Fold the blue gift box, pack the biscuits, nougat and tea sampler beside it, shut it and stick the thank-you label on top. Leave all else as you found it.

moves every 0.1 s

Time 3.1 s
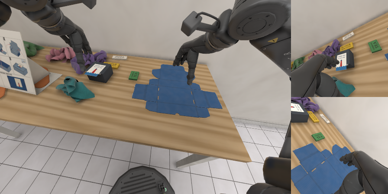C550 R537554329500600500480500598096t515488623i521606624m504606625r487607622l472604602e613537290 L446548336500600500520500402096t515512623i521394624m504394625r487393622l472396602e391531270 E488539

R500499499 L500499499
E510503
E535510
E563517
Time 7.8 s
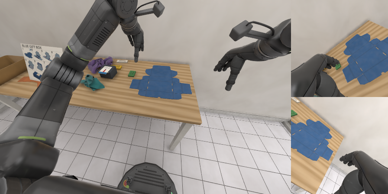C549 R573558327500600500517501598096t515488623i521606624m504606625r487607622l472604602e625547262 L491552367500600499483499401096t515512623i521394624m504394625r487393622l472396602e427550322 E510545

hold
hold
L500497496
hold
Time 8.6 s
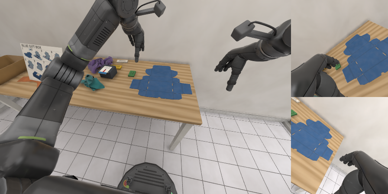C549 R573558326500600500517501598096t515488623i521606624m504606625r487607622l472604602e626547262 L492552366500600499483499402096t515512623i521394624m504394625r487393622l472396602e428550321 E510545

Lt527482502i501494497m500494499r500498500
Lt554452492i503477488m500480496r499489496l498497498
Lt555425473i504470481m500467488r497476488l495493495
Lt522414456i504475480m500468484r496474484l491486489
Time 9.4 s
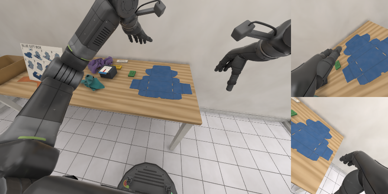C549 R573558326500600500517500598096t515488623i521606624m504606625r487607622l472604602e626547262 L492552366500600500483499402029t560398575i526359599m504350605r482355598l462381591e428550322 E510545

Rt502501500i500501499 Lt496498499m500497497l498496495
Rt527518502i501506497m500506499r500502499
Rt554548492i503523488m500519496r499511496l498503498
Rt555575473i504530481m500533488r497525488l495507495
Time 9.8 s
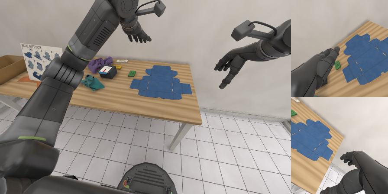C549 R573558326500600500517500598093t546507624i522615620m504615624r487611620l471605602e626547262 L492552366500600500483499402029t556396574i527356597m504347602r482355597l460380589e428550322 E510545

Rt522586456i504525480m500533484r496528484l491514489
Rt487569460m501521486l491515486
Rt478539477m501510491r498510491
Rt488513491i501505495m500507493r499507493
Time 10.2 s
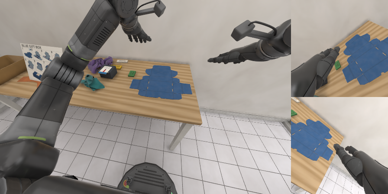C549 R573558326500600500517500598030t563599577i526640600m505648607r483639604l462618591e626547262 L492552366500600500483499402029t556396574i527356597m504347602r482355597l460380588e428550322 E510545

Rt492504499m500505495r499506494l498503496
R499499499t496502499l498504495
R498500499499500501500
R495503500498501504500
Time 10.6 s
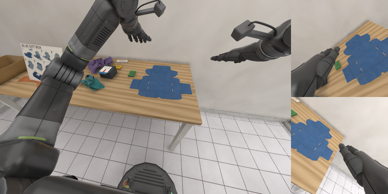C549 R573558326499600499517501598030t556603574i527644597m504653602r482645598l461620589e626547262 L492552366500600500483499402029t556396574i527356597m504347602r482355597l460379588e428550322 E510545

R490505502497501509500 Ll500498497
R486508504495502513500e500504501
R482510504492503517500e498503503
R478511505490505520500e498505504
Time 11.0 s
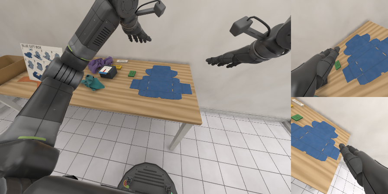C549 R567561328482598492519511597030t556603574i527644597m504653602r482645598l460620589e625549263 L492552366500600500483499402029t556396574i527356597m504347602r482355597l461380589e428550322 E510545

R475511506488507524500e497510506
R473511507486509528500e497513506
R470508509483512533500e497513505
R469505511480514536500e496513506
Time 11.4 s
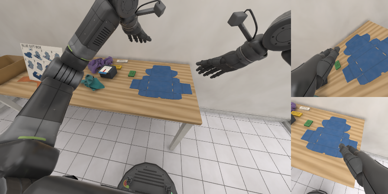C549 R555565330444580478521539590030t556603574i527644597m504653602r482645598l460620588e624553265 L492552366500600499483499401029t556396574i527356597m504347602r482355597l461380589e428550322 E510545

R471501514477517537500e497514504
R474498519474520539500l500502497e496516505
R479494526470523541500e495518505
R487493534466526544500e494519506
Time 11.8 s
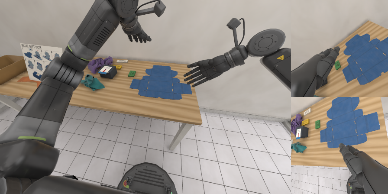C549 R543563339406528480509577563030t556603574i527644597m504653602r482645598l461620589e622559268 L492552366500600500483500402029t556396574i527356597m504347602r482355597l461380589e428550322 E510545

R497494542463529545500e494521504
R509498550459531546500e493523504
R522505557456532547500e493523503
R535516561453533548500e492524503
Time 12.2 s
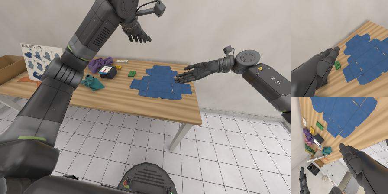C549 R546560361410464525467593515030t556603574i527644597m504653602r482645598l461620589e619568270 L492552366500600500483500402029t556396574i527356597m504347602r482355597l461380588e428550322 E510545

R549529562452534550500e492525501
R562545560451535551500e492524500
R561552554454534550500e490522503
R541535552459531550500e484516512
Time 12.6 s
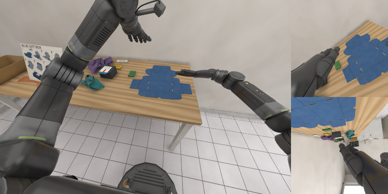C549 R572577388471459586413549494030t556603574i527644597m505653602r482645598l461620589e615577270 L492552366500600500483500402029t556396574i527356597m504347602r482355597l461379588e427550321 E510545

R514514548466526549500e478507521
R496505544469523547500e475501525
R489512537469522546500e474499525
R485519529469521545500
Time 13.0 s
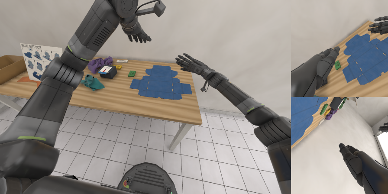C549 R577585407520503598403484520030t556603574i527644597m505653602r482645598l461620588e606579279 L492552366500600500483499401029t556396574i527356597m504347602r482355597l461379588e428550321 E510545

R487524520469520542500
R490527512470519538500
R491529505471519534500
R497531498472520529500
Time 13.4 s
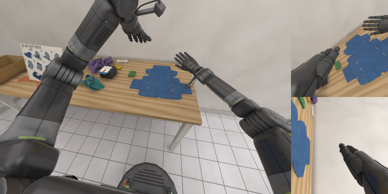C549 R574600413529557577434454559030t556603574i527644597m505653602r482645598l461621588e597578287 L492552366500600500483499402029t556396574i527356597m504347602r482355597l461379588e428550321 E510545

R510533491472520524500
R520533485473520520500
R519530481475518518500
R512527479478516516500
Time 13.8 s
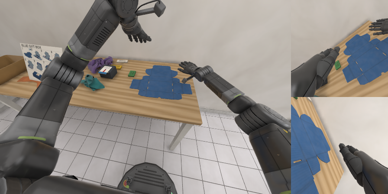C549 R579616406522589541469467589030t556603574i527644597m505653602r482645598l461621588e595576289 L492552366500600500483499402029t556396574i527356597m504347602r482355597l461379588e428550321 E510545

R507522479480513514500
R503519479481511513500e496495504
R501514481484509511500e497494504
R500509483487507509500
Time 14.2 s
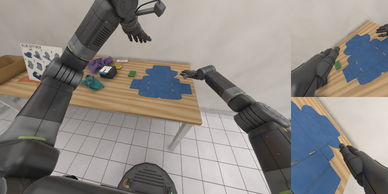C549 R581625397509599513489488599030t556603574i527644597m505653602r482645598l461621588e594575290 L492552366500600500483499402029t556396574i527356597m504347602r482355597l461379588e428550321 E510545

R499507486489506508500
R498504490492504506500
R498502493495502503500
R499499496498501501500
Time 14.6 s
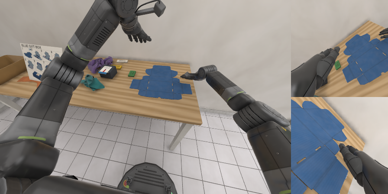C549 R580628393500600501496499600030t556603574i527644597m505653602r482645598l461621588e593575290 L492552366500600500483499402029t556396574i527356597m504347602r482355597l461379588e428550321 E510545

hold
Ll500501500
hold
hold
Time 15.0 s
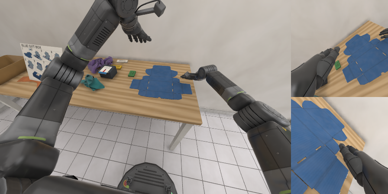C549 R580628392500600500496500600030t556603574i527644597m505653602r482645598l461621588e593574290 L492552366500600500483499402029t556396574i527356597m504347602r482355597l461381590e428550321 E510545

Ll499496495
hold
R499498498
R499498497
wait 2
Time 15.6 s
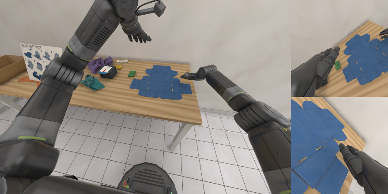C549 R580627392500600500496500600030t556603574i527644597m505653602r482645598l461621588e594575290 L492552366500600500483499402029t556396574i527356597m504347602r482355597l461379588e428550321 E510545

hold
Rl500500499 L496518509500501500500e488504497
L492537519500502500500e482513496
Rl500499500 L488547525500503500500
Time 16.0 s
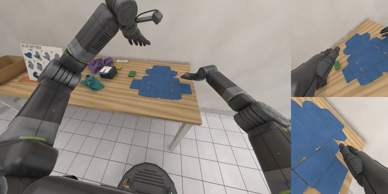C549 R580628392500600500496500600030t556603574i527644597m505653602r482645598l461620589e593575290 L491559370499600499481499402029t556396574i527356597m504347602r482355597l461379588e424552321 E510545

Rl499503496 L489547525500503500500
L489546525501503500500
L490547524501503499500
L490545524501503499500
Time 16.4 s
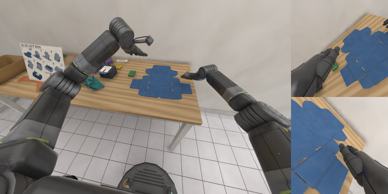C549 R580627392500600500496500600030t556603574i527644597m505653602r482645598l461620589e594574290 L487579381500600500477499403029t556396574i527356597m504347602r482355598l461379588e420563318 E510545

L490545524500503500500
L490546524500503500500
L491547524501503500500
L491546524501503500500
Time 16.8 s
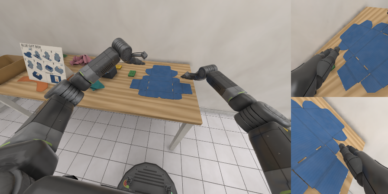C549 R580627392500600500496500600030t556603574i527644597m505653602r482645598l461620588e594574290 L483598391500600499472499404029t556396574i527356597m504347602r482355598l461379588e419571317 E510545

L490546524501503500500
L490545524501503499500
L491545524501502499500
L491545524501502500500
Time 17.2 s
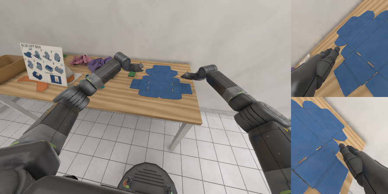C549 R580627392500600500496500600030t556603574i527644597m505653602r482645598l460620588e594575290 L479617401500600499468499405029t556396574i527356597m504347602r482355598l461379588e424578316 E510545

L491543523501503500500
L494526514
L498509505
hold
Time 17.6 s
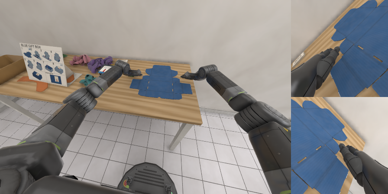C549 R580627392500600500496500600030t556603574i527644597m505653602r482645598l460621588e594574290 L476630408500600499466500406029t556396574i527356597m504347602r482355598l461379588e430581316 E510545

hold
Ll500501500
L500499499
hold
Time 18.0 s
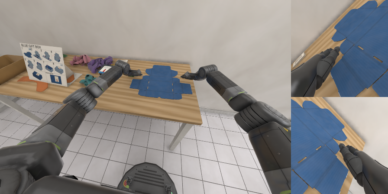C549 R580627392500600500496500600030t556603574i527644597m505653602r482645598l460621588e594574290 L476630408500600500466500406029t556396574i527356597m504347602r482355598l461381590e430581316 E510545

L500498498l499496495
L500497498
hold
L500498499
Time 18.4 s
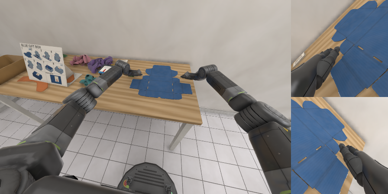C549 R580627392500600500496500600030t556603574i527644597m505653602r482645598l460621588e594574290 L476629408500600500466500406029t556396574i527356597m504347602r482355598l461380589e429581316 E510545

hold
hold
R500510498 L501509498
R501521497 L501518497
R501526496 L501522496
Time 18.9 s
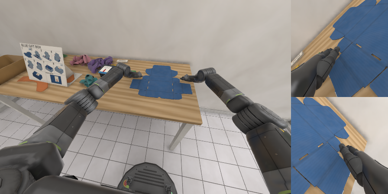C549 R580633391500600500496500600030t556603574i527644597m505653602r482645598l460621588e593576290 L477634408500600500466500406029t556396574i527356597m504347602r482355598l461380588e430582316 E510545

R500522497 L501518497
R499519496 L500515497
R499514495500500500500 L499511495
R498507487499500500500e508502494 L497506487499501500500
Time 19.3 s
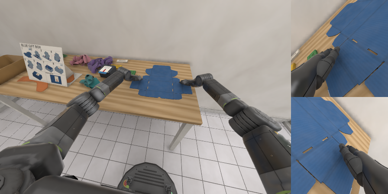C549 R580641390500600500496500600030t556603574i527644597m505653602r482645598l460621588e592580289 L476641406500600500466500406029t556396574i527356597m504347602r482355598l461379588e431585315 E510545

R497500478498499500500 L495500479498501501500
R497496472496499500500 L494495475497502502500
R497495471495498500500 L494495474496503502500
R497494472495498500500l500499500 L493494476496503501500e480498495
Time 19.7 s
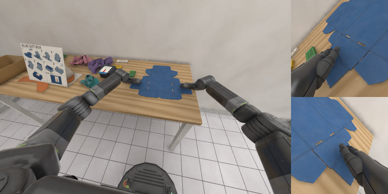C549 R579640379500600495494505600030t556603574i527644597m505653602r482645598l460621588e601581283 L474640397498600496463495407030t556396574i527356597m504347602r482355598l461379588e422588312 E510545

R498494473495498500500 L493495476495503501500
R498494473495498500500 L493494476495503502500
R497494473495498500500l499504495 L493495475495503502500
R497495473494498499500 L493494476495503502500
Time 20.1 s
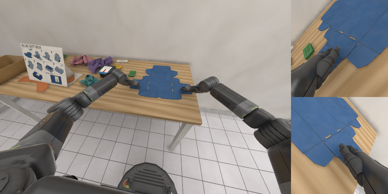C549 R577638368501599488492512599030t556603574i527644597m505653602r482645598l461619590e608581277 L471638387495599490459488409030t556396574i527356597m504347602r482355598l461379588e414587309 E510545

R497494473494498499500 L493494476495504502500
R497494473494498500500 L493494476495504502500
R498494473494498500500e512494490 L492494476495504503500
R497494473494497500500e511493491 L493494476494503503500
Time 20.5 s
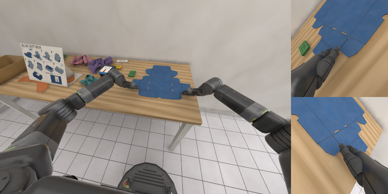C549 R577636357502598480489520597030t556603574i527644597m505653602r482645598l460620588e613579273 L468636377491598483455481413030t556396574i527356597m504347602r482355598l460379588e408586306 E510545

R497493473495497499500 L493494476494503502500
R497494472494498499500 L494494476495503502500
R497495472494498499500 L493494476495504502500
R496496473 L494495475496503502500
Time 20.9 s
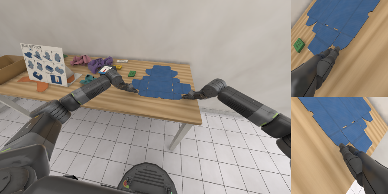C549 R575634346504596473486527595030t556603574i527644597m505653602r482645598l460621588e617577269 L465634367487596477451473417030t556396574i527356597m504347602r482355598l460379588e403585304 E510545

R496497473498499500500 L494497475
R495498473498500500500 L495498474499501501500
R495498472 L495498474
R495499471 L495499474499501500500
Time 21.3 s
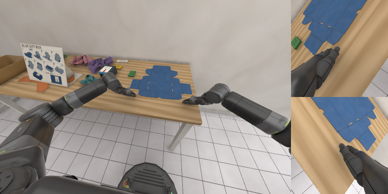C549 R573633335505596472486529595030t556603574i527644597m505653602r482645598l460621588e621577263 L463633357485596476451472418030t556396574i527356597m504347602r482355598l460379588e397585300 E510545

R495499472 L494499474e485496489
R494498473 L495499474499501500500e485495490
R495499474499501500500 L496499476l500501500
R497499483 L497499484
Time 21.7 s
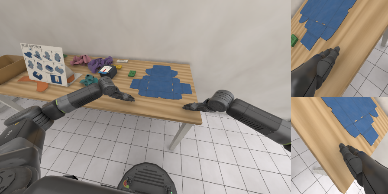C549 R571633324504596471486529595030t556603574i527644597m505653602r482645598l460621588e625576256 L461633347485596476450471418030t556396574i527356597m504347602r482355598l461380589e391583295 E510545

hold
R500499499 Ll499496495
L500500500
hold
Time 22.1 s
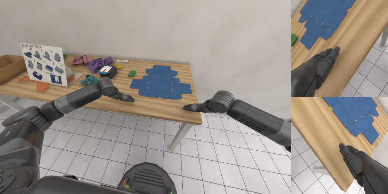C549 R571633323504596471487530595030t556603574i527644597m505653602r482645598l460621588e625576255 L461633346485596475450471419030t556396574i527356597m504347602r482355598l461380589e390583295 E510545

hold
R503491518503501501500e497495508 L503491520503498499500
R506485537506502501500 L507485541507495497500
R507489549508503501500 L512490553509494496500
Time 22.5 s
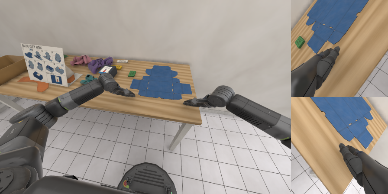C548 R573630334503597476488524596030t556603574i527644597m505653602r482645598l460621588e624575259 L463630358489597480453477415030t556396574i527356597m504347602r482355598l461380588e393583298 E510545

R506500550508503501500 L515502552508494496500
R506505550508503500500 L516506552508494496500
R506506549508503500500 L516507552509493496500
R506506548509502500500 L516508551510494496500
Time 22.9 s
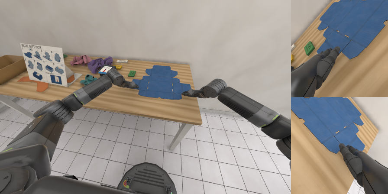C549 R575632354501599485492515599030t556603574i527644597m505653602r482645598l460621588e617578268 L470633379495599490460489409030t556396574i527356597m504347602r482355598l460379588e405586305 E510545

R507506549509502501500l500499500e480504523 L516508551510494496500
R507507550509503501500e477503524 L515508552508495497500
R506507549508503500500 L513508551506496498500
R506507549507502500500l499504495 L510511543504498499500
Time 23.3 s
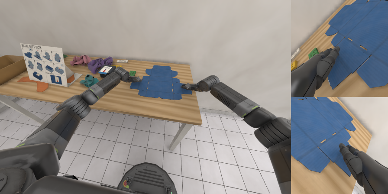C549 R578636376500600496495504600030t556603574i527644597m505653602r482645598l461618591e608580278 L476637401500600498465498406030t556396574i527356597m504347602r482355598l460379588e421587312 E510545

R506507548506502500500 L506513532503499499500
R505509539 L503508517
R503510528 L500502505
R502508513
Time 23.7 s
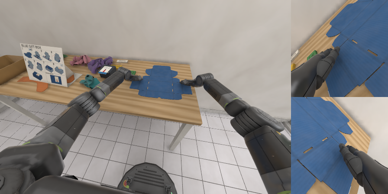C549 R580640390499600499497501600030t556603574i527644597m505653602r482645598l460620589e593580288 L477640407501600500466500406030t556396574i527356597m504347602r482355598l460379588e432585315 E510545

L499499498
hold
hold
R500499499
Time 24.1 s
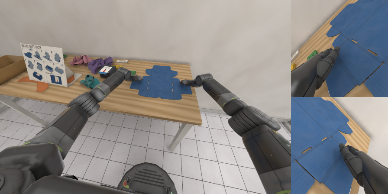C549 R580641391500600500497500600030t556603574i527644597m505653602r482645598l460620588e591580289 L477640407500600500466500406030t556396574i527356597m504347602r482355598l460379588e431585315 E510545

hold
R499500499 L499501499
R499502499 L500503499
R500504499 L500504499
R500504499 L500503499
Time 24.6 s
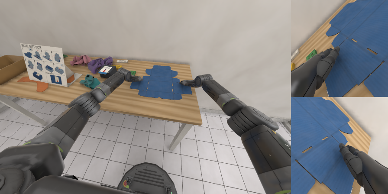C549 R580642391500600500497500600030t556603574i527644597m505653602r482645598l460620588e590581290 L477642407500600500466500406030t556396574i527356597m504347602r482355598l460379588e432586315 E510545

R500504498 L500504499
R499504498 L500504498
R499505499 L500505498
R500498499 L500499499500500500500m501501502
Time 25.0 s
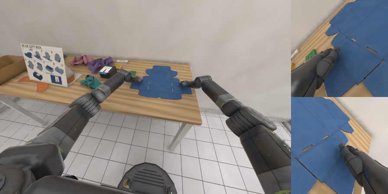C548 R580644391500600501497499600031t556603574i527644597m504655600r482645598l460621588e590581290 L477643408501600501466501406030t556396574i527356597m504345600r482355598l460379588e433587315 E510545

Rm500498502
Rl500502497 Lm501502503l500501500
hold
R499499498
